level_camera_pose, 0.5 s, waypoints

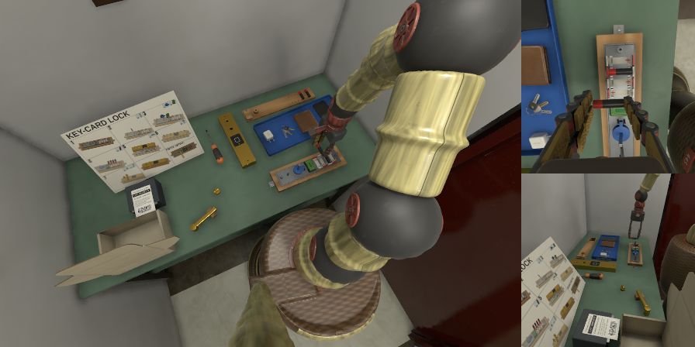R 245 806 458, 1 100 5, 40 5 -92, 49. Base. Camera 938, -1 92 39, 100 1 0
R561702364501600505540505408049 B500500500

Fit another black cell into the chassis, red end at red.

R563711359500600499540499408045
